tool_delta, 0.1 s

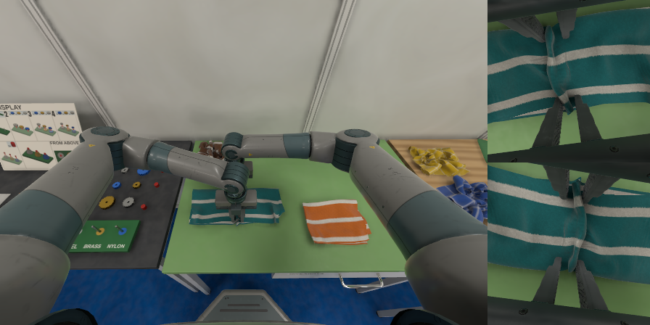R -32 653 422, 0 100 0, -100 0 -1, 28. L -23 652 299, 0 100 1, 100 0 1, 23. Base. Head 0 48. Camera 1467, 0 75 67, 100 0 0

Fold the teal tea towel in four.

R500499504500500500495 L499500505500500500499 B500500500
